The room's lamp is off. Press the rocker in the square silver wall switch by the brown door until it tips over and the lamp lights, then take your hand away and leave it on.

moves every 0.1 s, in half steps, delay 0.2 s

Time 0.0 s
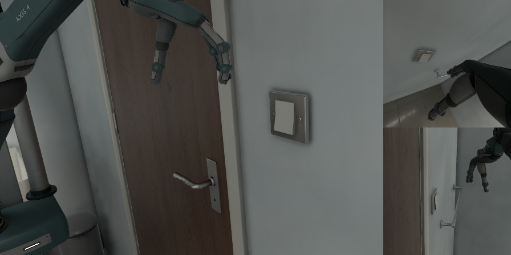C516 R499520385500600501592500460096t515488623i521606624m504606625e404520422

hold
Rt507504501i500503499m500501500
Rt537527501i501509496m500509499
Rt558557487i503525486m500522495
Rt549581466i505530479m500538482
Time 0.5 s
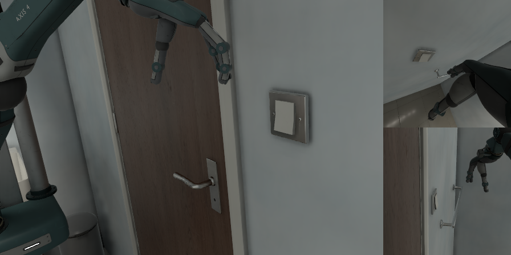C516 R499520385500600501592500460096t517489623i521606624m504606625e404520422

Rt509587453i504527478m500535479
Rt486561463i503516485m500519487
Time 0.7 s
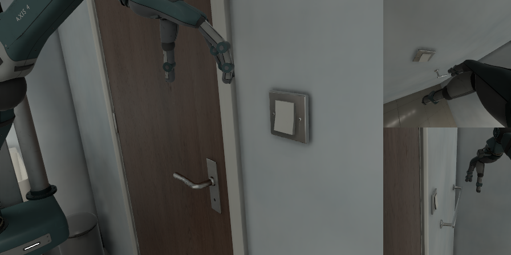C516 R499520385500600501592500460089t553512623i522615620m504617624e404520422

Rt481533478i501506494m500507494
Rt491510493i499500500m500499501
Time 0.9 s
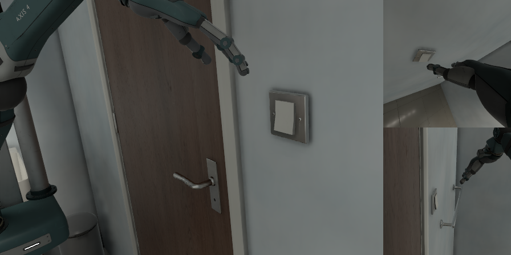C516 R499520385500600501592500460054t578570595i525634607m504644610e404520422

Rt496495505i493474520m500478513
Rt492478513i491441528m500425515
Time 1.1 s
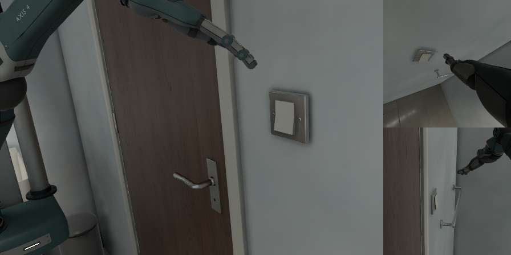C516 R499520385500600501592500460032t563599576i526641600m504650605e404520422

Rt481464512i493421520m502401479
Rt470456501i497438506m502426457
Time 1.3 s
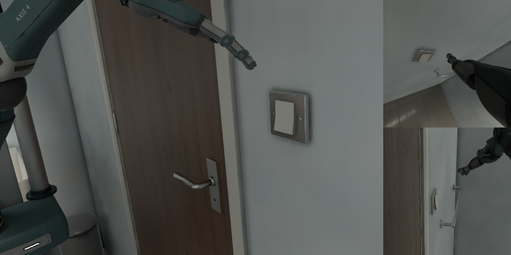C516 R499520385500600501592500460024t560600577i524634607m504644610e404520422

Rt473465494m502469461
Rm501494484
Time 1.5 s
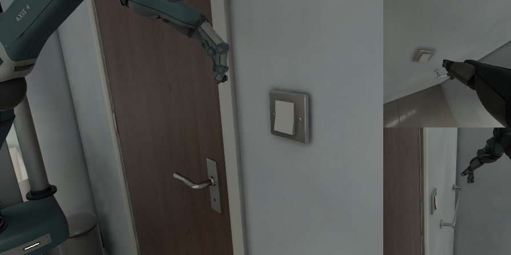C516 R499520385500600501592500460000t551582588i517586629m504574618e404520422

Ri500496499m501498493
Rt495497497m500499494
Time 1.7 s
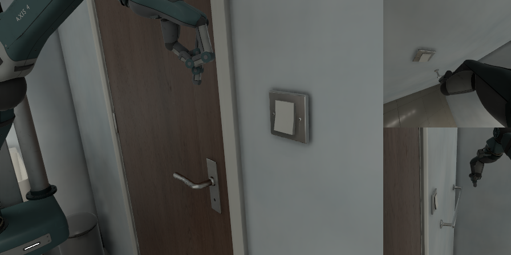C516 R499520385500600501592500460000t532555585i516556627m506545583e404520422

R502502499501502497500t497498498i500498499m500500496
R504504500503506494500t498498499i500497499
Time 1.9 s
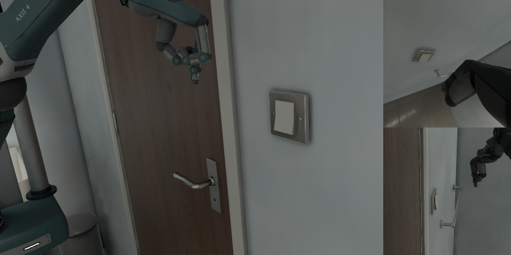C516 R499520385500600501592500460000t524547582i517553626m506544578e404520422

R508508502506512486500t499498500i501497499
R513516502509518479500i501497499
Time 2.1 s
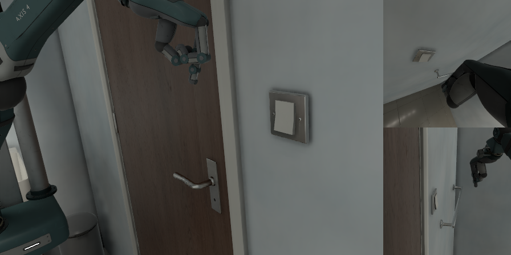C516 R499521385501600501591500459000t522546581i517551626m506543575e403519422

R513520502512522476500
R515522503513522473500
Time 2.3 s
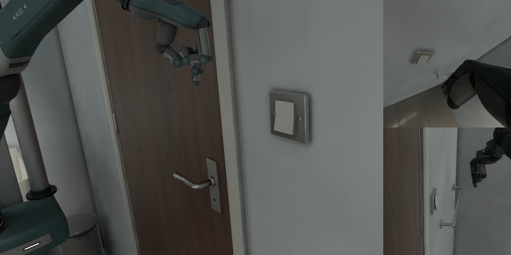C516 R500522386505600503589496455000t521545580i517550625m506544574e399516424

R515522503512522471500i500498500
R515522503514522472500
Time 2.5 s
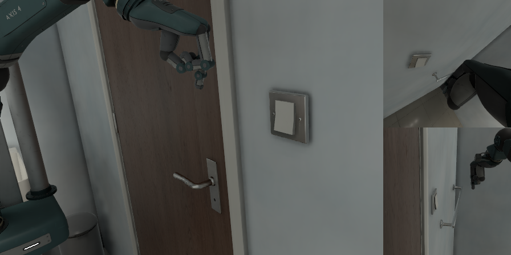C516 R502524386515599506585491448000t521544581i518548624m506544574e393512426

R515522503516520471500i500499500
R517524502516520471500i500501500
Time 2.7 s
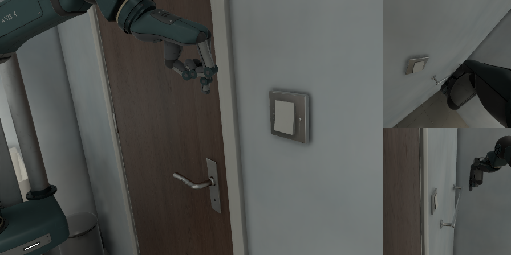C516 R504526386526596509579485440000t521544581i518547624m506544574e388509429

R517524502516518471500
R517524502516516471500
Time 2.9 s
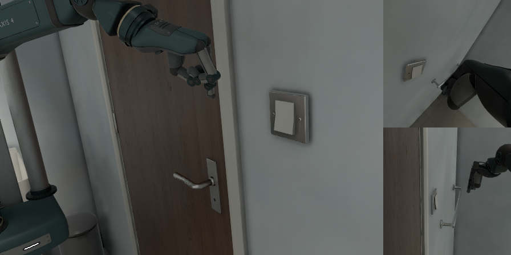C516 R506529387537592512572480433000t521544581i518547624m506544574e384507430

R517524502519516472500
R515524503521514471500i499502501
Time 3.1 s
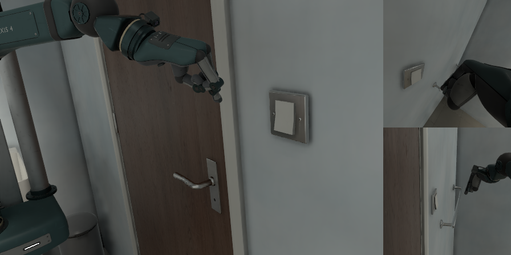C516 R509531387548587515565477427000t521544580i518546624m506544574e382506432

R516526505521514471500i499502501
R518526504521512471500
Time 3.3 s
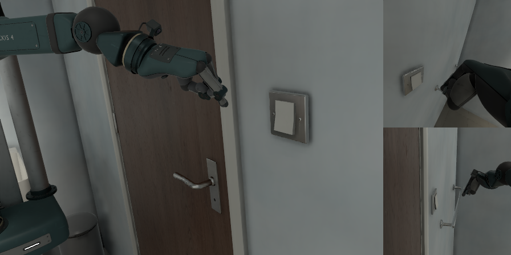C516 R512534388560578518556476420000t521544580i518545624m506544574e380505433

R519526501521510471500
R519526501521510471500i500501500
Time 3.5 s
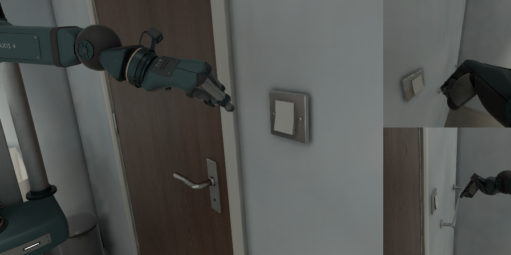C516 R513536389567571520550476417000t521544580i517546624m506544574e380505433

R517528502522508470500
R518528504522508470500
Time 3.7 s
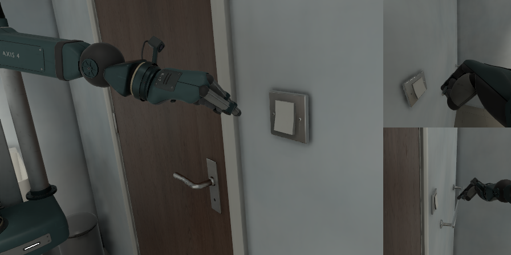C516 R516538389575562522544478413000t521544580i517547624m506544574e380505433

R520528503522506470500
R520526503522504470500
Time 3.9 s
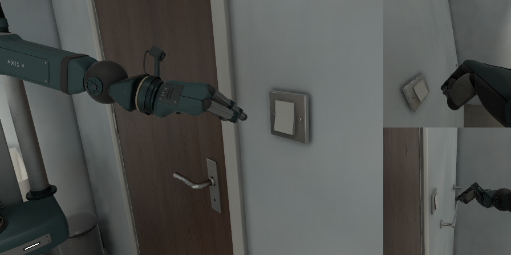C516 R518541389583551524539480410000t521544580i517547624m506544574e381506432

R521528505522504470500
R521526505523502472500
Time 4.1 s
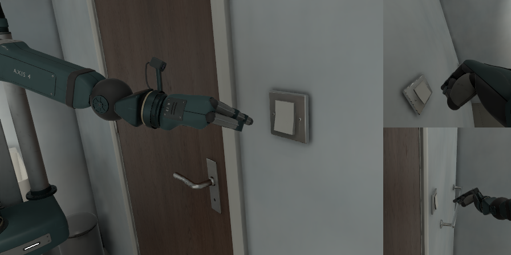C516 R520543390588539526534484408000t521544580i517548624m506544574e384507432

R520524503522500473500
R517522502519500476500
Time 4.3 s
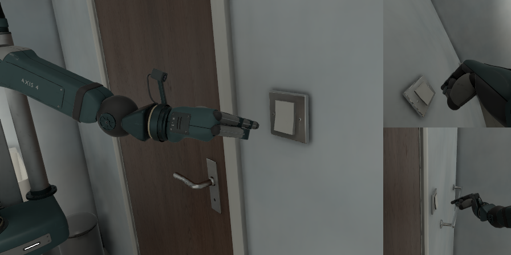C516 R523547390593523528531489406000t521544580i517548624m506544574e389509430

R512518501516500483500
R507512501510500488500
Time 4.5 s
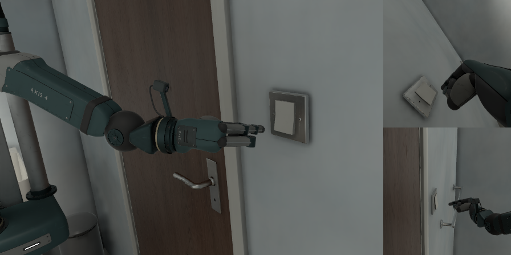C516 R525548391595514529530493405000t521544580i517548624m506544574e391510430

R503506501505500493500
hold
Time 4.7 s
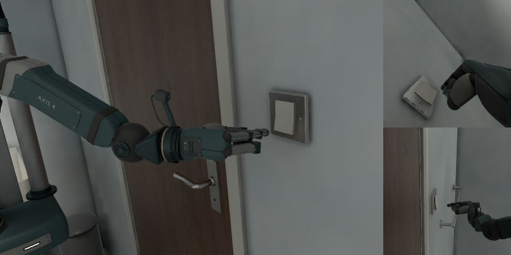C516 R527550391595506530530497405000t521544580i517548624m506544574e394511429

hold
R501500502
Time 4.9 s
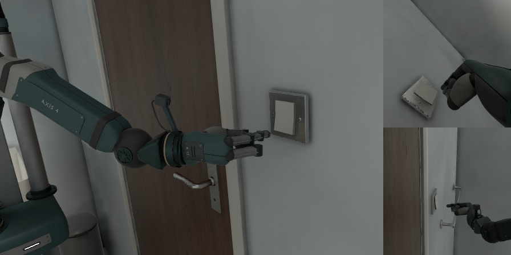C516 R527551391595502530530498405000t521544580i517548624m506544574e395512429

R511500508498498501500
R521500514
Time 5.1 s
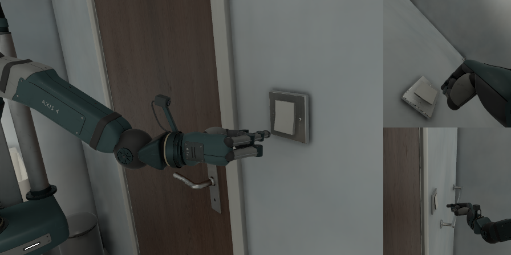C516 R527551391595502530530498405000t521544580i517548624m506544574e395512429

R527500517500496500500
R527498517500496500500
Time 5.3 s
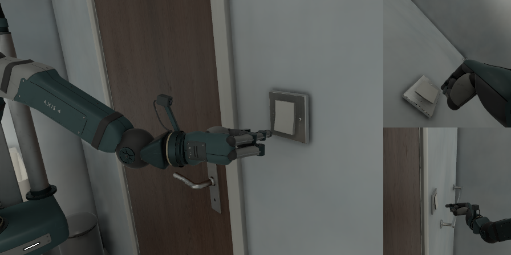C516 R529551392595502531531497405000t521544580i517548624m506544574e395513429

R522500516500496500500
R518500513
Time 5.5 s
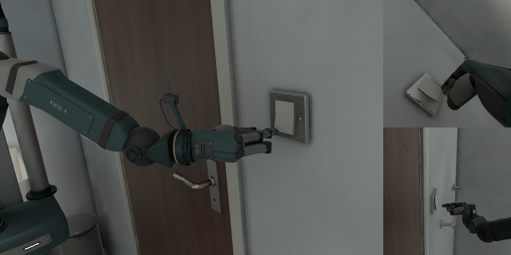C516 R532551394595502532532497405000t521544580i517548624m506544574e397514429

R515498510500498500500
R513500507
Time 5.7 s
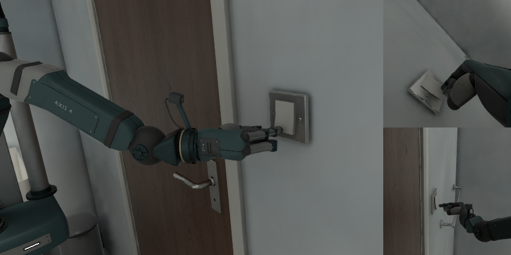C516 R534551396594502534534497406000t521544580i517548624m506544574e399515429

R511500508500498500500i499503501
R512500510
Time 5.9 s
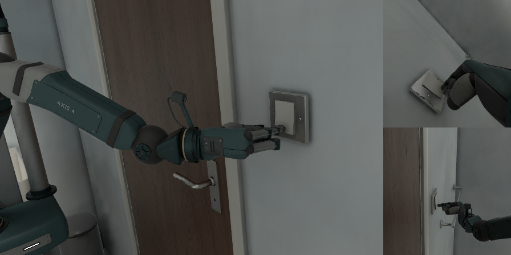C516 R535551396594502534534498406000t521544580i517547624m506544574e400515429

hold
R509500504
